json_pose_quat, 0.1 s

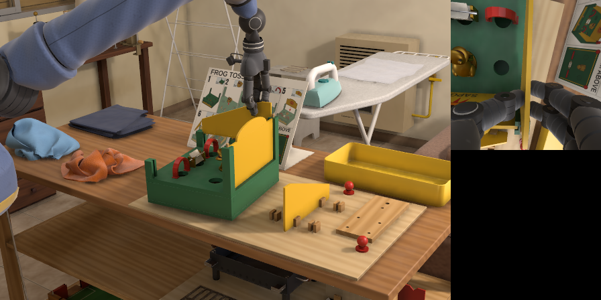R 683 -663 246, 7 0 -100, 97 -21 7, 0, tips 0 -11 176, 15 11 178, -15 11 177. Base. Camera -1088 -1122 807, 89 28 -35, 29 -96 -4
{"arm": {"position": [0.683, -0.663, 0.246], "rotation": [0.022, 0.777, 0.628, 0.030], "gripper": 0.000, "thumb": [0.000, -0.011, 0.176], "index": [0.015, 0.011, 0.178], "middle": [-0.015, 0.011, 0.177]}, "base": [0.000, 0.000, 0.000]}

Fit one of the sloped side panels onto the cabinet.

{"arm": {"position": [0.683, -0.662, 0.242], "rotation": [0.022, 0.777, 0.628, 0.031], "thumb": [0.000, 0.015, 0.161], "index": [0.015, -0.011, 0.167], "middle": [-0.015, -0.010, 0.167]}}
